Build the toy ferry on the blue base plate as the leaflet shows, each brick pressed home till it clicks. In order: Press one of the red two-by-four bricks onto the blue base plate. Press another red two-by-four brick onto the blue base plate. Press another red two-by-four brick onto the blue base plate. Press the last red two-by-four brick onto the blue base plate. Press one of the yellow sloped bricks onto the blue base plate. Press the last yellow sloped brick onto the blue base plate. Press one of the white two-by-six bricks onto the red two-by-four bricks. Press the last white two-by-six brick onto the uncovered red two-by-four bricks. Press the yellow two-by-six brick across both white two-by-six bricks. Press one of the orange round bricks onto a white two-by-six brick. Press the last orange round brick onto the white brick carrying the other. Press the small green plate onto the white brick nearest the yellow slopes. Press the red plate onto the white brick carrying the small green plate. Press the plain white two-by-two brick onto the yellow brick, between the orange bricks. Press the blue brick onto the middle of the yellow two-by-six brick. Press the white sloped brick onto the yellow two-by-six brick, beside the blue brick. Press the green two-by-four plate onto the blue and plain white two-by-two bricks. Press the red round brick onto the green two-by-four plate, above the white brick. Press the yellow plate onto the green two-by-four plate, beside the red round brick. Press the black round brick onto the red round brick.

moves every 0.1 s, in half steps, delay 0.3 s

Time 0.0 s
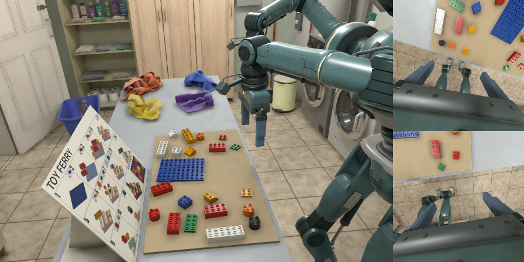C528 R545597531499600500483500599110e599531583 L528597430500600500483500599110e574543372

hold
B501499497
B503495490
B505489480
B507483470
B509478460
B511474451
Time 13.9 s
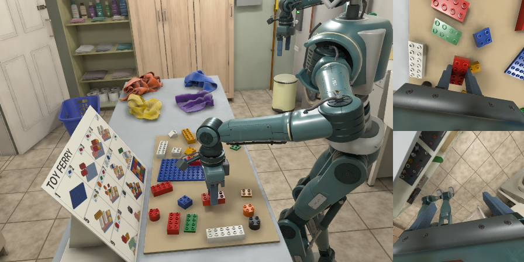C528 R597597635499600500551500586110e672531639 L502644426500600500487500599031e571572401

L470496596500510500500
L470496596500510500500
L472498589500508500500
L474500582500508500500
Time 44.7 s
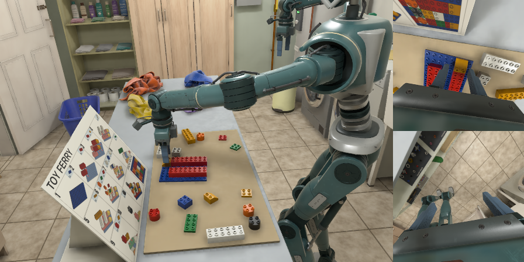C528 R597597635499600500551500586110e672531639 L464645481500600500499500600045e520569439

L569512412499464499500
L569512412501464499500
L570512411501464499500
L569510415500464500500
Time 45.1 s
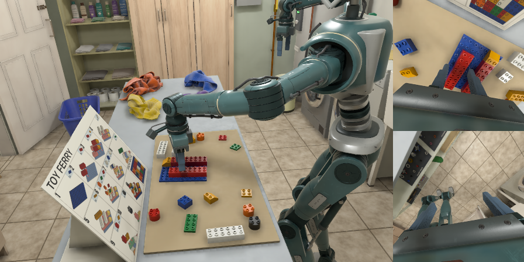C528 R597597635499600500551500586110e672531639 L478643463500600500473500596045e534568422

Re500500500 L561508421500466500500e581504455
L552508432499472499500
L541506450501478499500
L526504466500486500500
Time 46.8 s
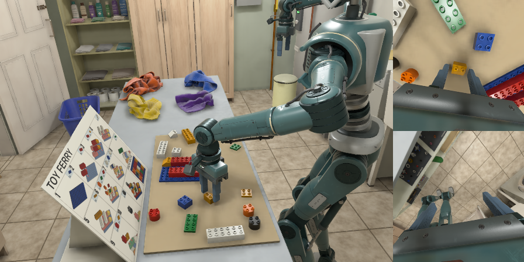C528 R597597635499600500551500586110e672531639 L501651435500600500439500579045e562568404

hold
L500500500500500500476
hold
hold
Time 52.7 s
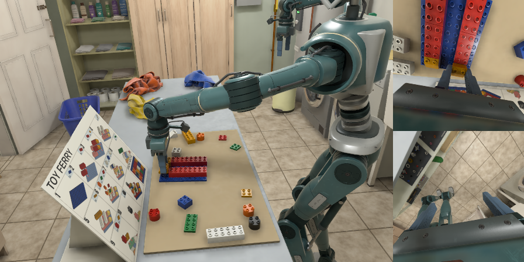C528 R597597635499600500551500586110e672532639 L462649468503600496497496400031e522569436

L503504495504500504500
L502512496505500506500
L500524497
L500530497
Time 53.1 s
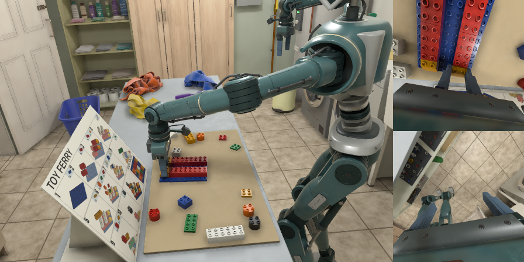C528 R597597635499600500551500586110e672532639 L463651467503600496497496400031e523570435

L500526497
L500520497
L500506497
L500500497
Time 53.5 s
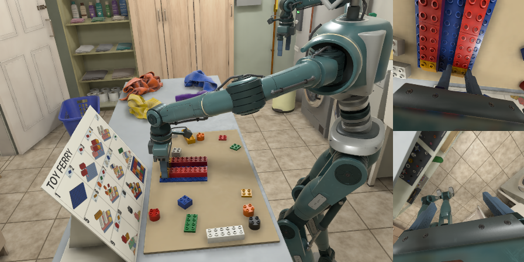C528 R598597635499600500551500586110e672532639 L463652467499600499497499400031e524570434

hold
hold
L500498500
hold
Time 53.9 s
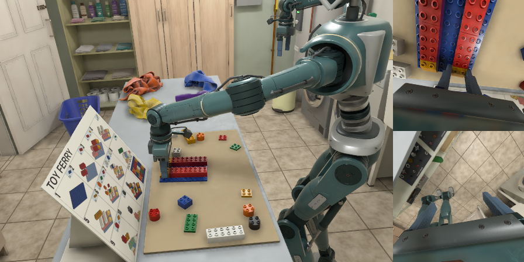C528 R597597635499600500551500586110e672532639 L463652467499600499497499400031e524570433

L500498500500500500514
hold
hold
hold
L500488500
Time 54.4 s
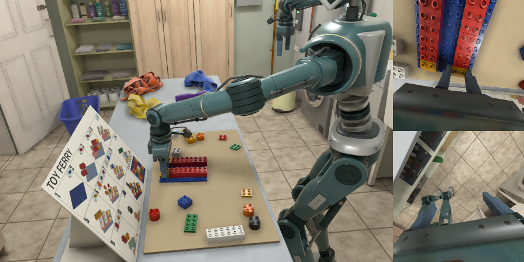C528 R597597635499600500551500586110e672532639 L463652467500600499497499400031e524570433

L503468497
L514454480
L531456451500498500500
L547472426501496499500
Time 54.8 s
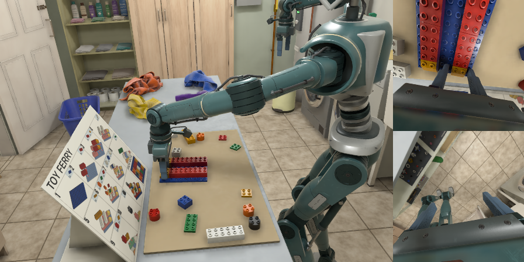C528 R597597635499600500551500586110e672532639 L463652467500600499497499400045e524570433

L556490415501494499500
L559502410500494500500
L559508407500494500500
L559508407
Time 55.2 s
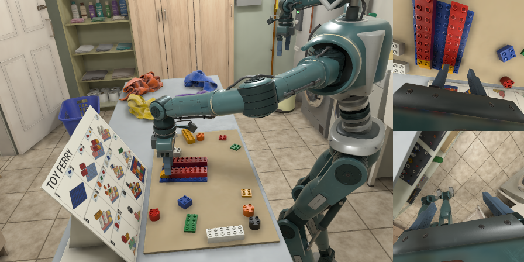C528 R597597635499600500551500586110e672532639 L469643458500600499499499400045e532568423

L559508410501496499500
L561508409501494499500e577508461
L558508408500494500500e577510466
L558508408500494500500e578510471
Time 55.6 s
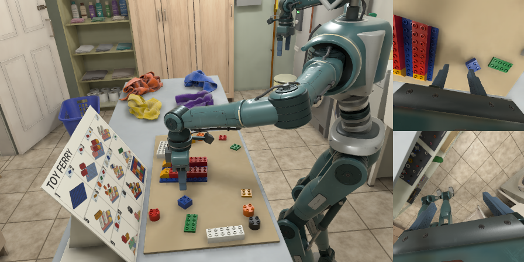C528 R597597635499600500551500586110e672532639 L482643439499600500503500400045e548569410

L559510410499494499500e571504477
L558508411499494499500e565504482
L553506418500496500500e563504487
L545506430500496500500
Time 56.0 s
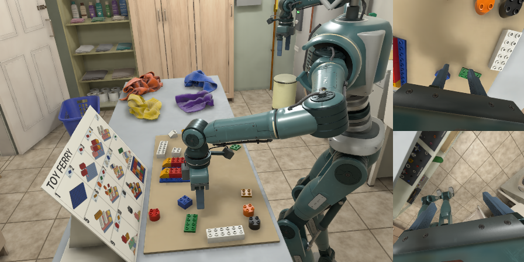C528 R597597635499600500551500586110e672532639 L495645420499600500507500400045e565571403

L534506445
L520502466500498500500
L509500486
hold
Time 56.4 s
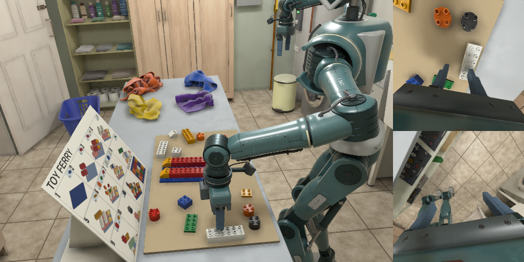C528 R597597635499600500551500586110e672532639 L506646403500600500510500401045e578571400

hold
hold
hold
hold
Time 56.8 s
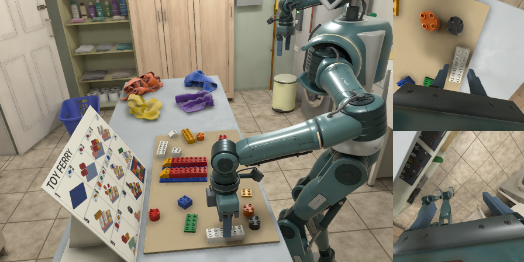C528 R597597635499600500551500586110e672532639 L509647398500600500511500401045e581571399

L500502500
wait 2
L499500501
hold
L500502500
L501508499
L503516500500502500500
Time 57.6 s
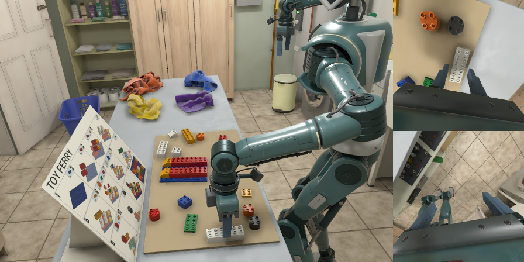C528 R597597635499600500551500586110e672532639 L509647398500600500511500401045e581571399

L503524500
L501528501
L500522500
L500512500
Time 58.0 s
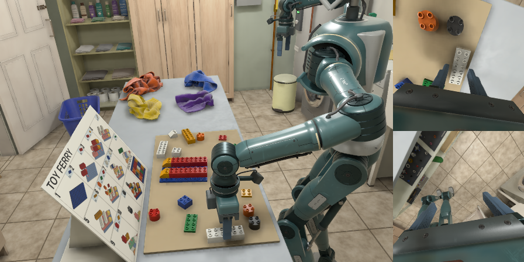C528 R597597635499600500551500586110e672532639 L509648398500600500511500401045e580571399

hold
L500502500
L500502500500500500476
hold
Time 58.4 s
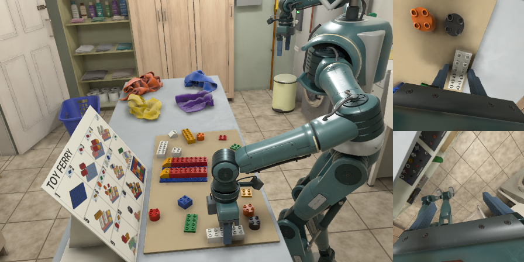C528 R597597635499600500551500586110e672532639 L510653398500600500510500401045e579571399

hold
hold
hold
hold
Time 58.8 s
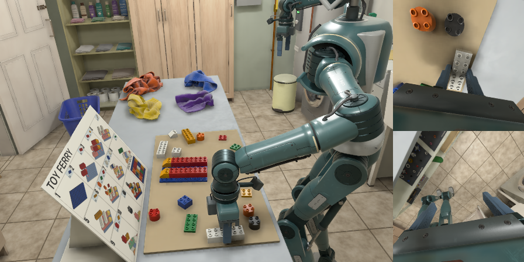C528 R597597635499600500551500586110e672532639 L510653398500600500510500401035e579571400

L500496500
L498478504e510502499
L498462513500504500500e507500499
L494464529500516500500e500498500
L492474542500528500500e490496501
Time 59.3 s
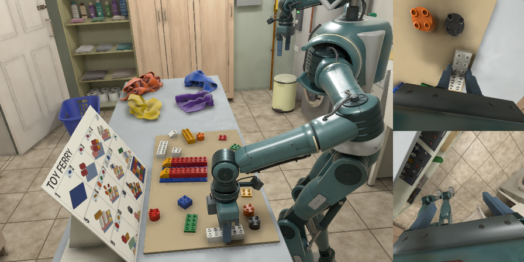C528 R597597635499600500551500586110e672532639 L510653399500600500510500401031e579571399

L488484553500536500500e483498502
L488490556500538500500e483498502
L488492559500538500500e479498503
L488494559500538500500e474498504
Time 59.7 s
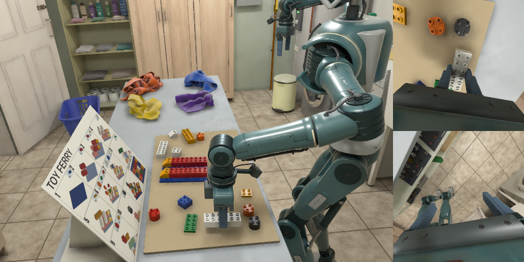C528 R597597635500600500551500586110e672532639 L508646405500600500496500400031e580571399

L487496557500538500500e474496504
L485496559500538500500e473500506
L488496559500538500500
L487496557500538500500
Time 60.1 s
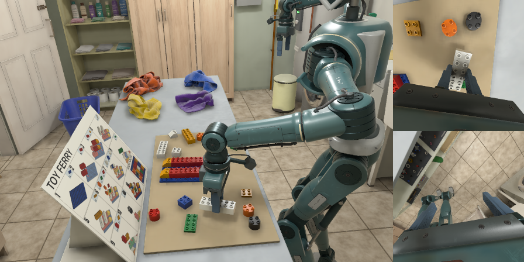C528 R597597635499600500551500586110e672532639 L505644417500600500469500405031e575570400

L487496557501538501500
L487496557503538500500
L488496559500538500500
L488496559500538500500
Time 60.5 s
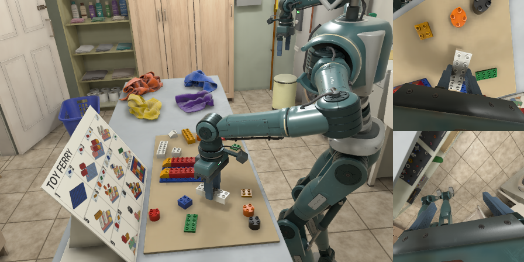C528 R597597635499600500551500586110e672532639 L502644430500600500444500417031e569570401

L487496557500538500500
L487496557500538500500
L487496557500538500500
L487496557500538500500
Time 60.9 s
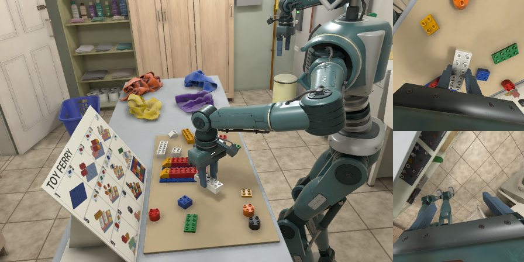C528 R597597635499600500551500586110e672532639 L499643440500600500425500434031e561569404

L487496557500538500500
L488496559501538501500
L488496559501538501500
L487498557500538500500
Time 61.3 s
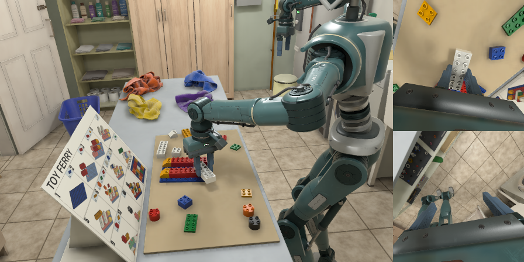C528 R597597635499600500551500586110e672532639 L496642454500600500408500460031e553569408

L488500553500534500500
L490504549500530500500
L491510538501524501500
L493514528500516500500
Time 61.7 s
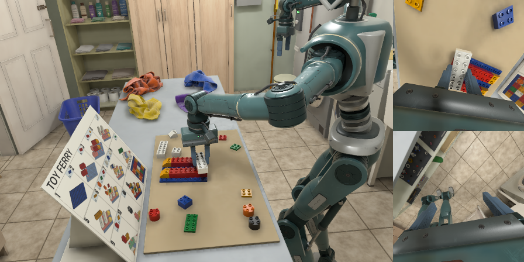C528 R597597635499600500551500586110e672532639 L493642466500600500401500487031e544569413

L496510514
L498504504500502500500
hold
hold
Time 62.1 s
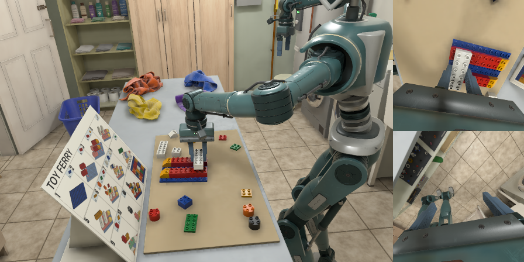C528 R597597635499600500551500586110e672532639 L491644474500600500400500503031e538569418

L499504499503500503500
L497508500505500506500
L499512499505500506500
L499510499
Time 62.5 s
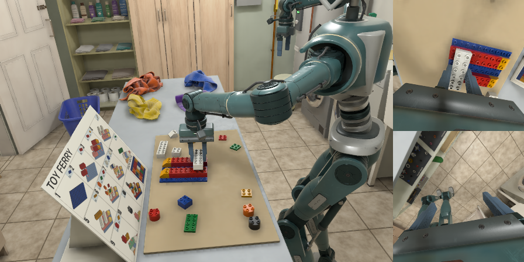C528 R597597635499600500551500586110e672532639 L491644474500600500400500503031e537569418

L497508503
L493506507
L495508507497500497500
L496510504495500494500
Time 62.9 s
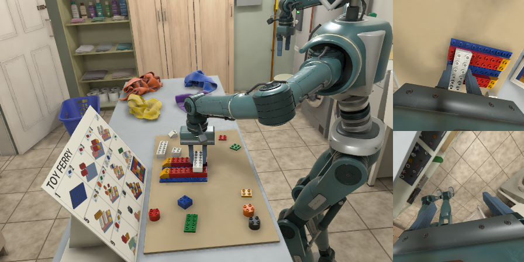C528 R597597635499600500551500586110e672532639 L491646473497600503400497503031e538569417

L499520501496500496500e482498513
L499530501e490498509
L499534501
hold
